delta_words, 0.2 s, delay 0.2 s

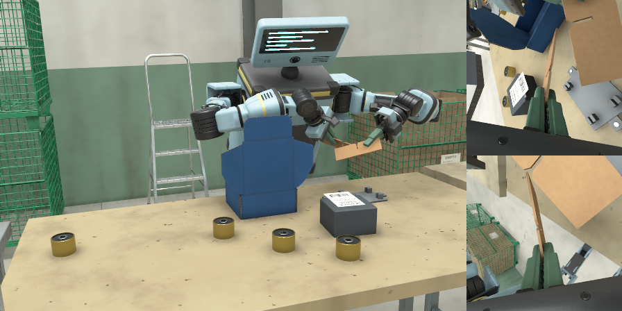R 331 328 1522, 56 70 45, -46 71 -53, 2. L 424 324 1430, -73 56 -39, 38 81 44, 3. Base. Camera 501, -1 24 97, 100 3 0

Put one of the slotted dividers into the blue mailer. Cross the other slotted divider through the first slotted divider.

R right 1 up 12 away 11 tipaway 12 cw 10 tipleft 3 close 2 L left 7 up 12 away 10 tipnear 14 cw 9 tipright 4 close 3 B500500500
